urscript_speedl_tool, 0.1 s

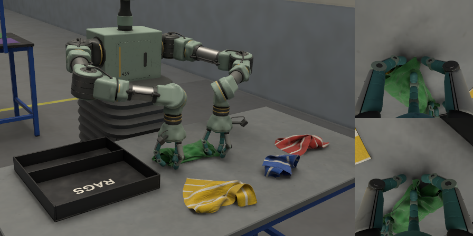R 3 636 1302, 0 100 1, -59 0 81, 37, tips 0 -27 147, 23 13 147, -23 13 146. L 173 637 1408, -1 100 0, 59 1 -81, 37, tips 0 27 147, 23 -13 147, -23 -14 147. Base. Camera 655, 1 34 94, 100 -4 0

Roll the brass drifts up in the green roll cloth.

speedl(in_tool([-0.001, 0.004, 0.016, 0.00, 0.00, 0.00]), a=5) # right
rq_move(189) # right
set_thumb([0.000, 0.000, 0.000]) # right
set_index([0.000, 0.000, 0.000]) # right
set_middle([0.000, 0.000, 0.000]) # right
speedl(in_tool([0.001, 0.002, 0.025, 0.00, 0.00, 0.00]), a=5) # left
rq_move(188) # left
set_thumb([0.000, 0.000, 0.000]) # left
set_index([0.000, 0.000, 0.000]) # left
set_middle([0.000, 0.000, 0.000]) # left
set_base([0.000, 0.000, 0.00])
